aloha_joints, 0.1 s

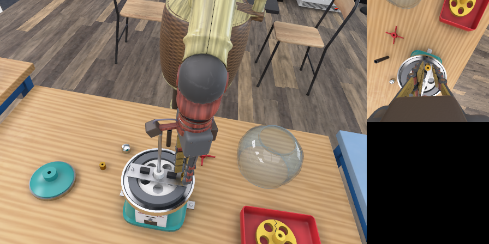R joints -8 37 28 70 0 45 -110, 709 100 888, 1 0 -100, 88 47 1, 24. Torso joints 262. Base. Camera 1051 134 1422, -68 -11 -73, -26 96 9
[-0.144, 0.638, 0.496, 1.214, 0.003, 0.780, -1.915, 0.18, 0.262, 0.000, 0.000, 0.000]

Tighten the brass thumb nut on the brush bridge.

[-0.145, 0.641, 0.495, 1.210, 0.004, 0.782, -2.133, 0.05, 0.262, 0.000, 0.000, 0.000]
